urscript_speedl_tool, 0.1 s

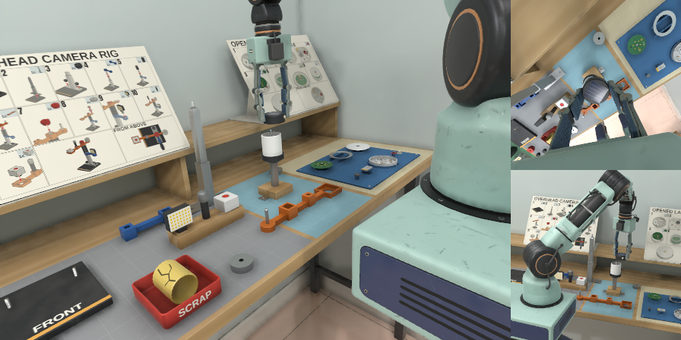R 33 153 844, 0 100 0, 93 0 36, 56. Base. Camera 1227, -3 35 94, 100 9 0

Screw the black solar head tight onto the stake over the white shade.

speedl(in_tool([-0.034, -0.036, 0.026, -0.04, -0.06, -0.34]), a=5)
rq_move(163)
set_base([0.000, 0.000, 0.00])
